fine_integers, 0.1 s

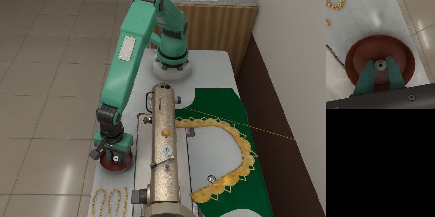R 490 206 18, 0 0 -100, 50 -87 0, 23. Camera 777 655 832, -51 -45 -74, -70 71 4
49004,20620,1768,30356,8082,-31,2256

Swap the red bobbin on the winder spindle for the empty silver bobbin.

48991,20610,1609,30338,8147,-31,3306
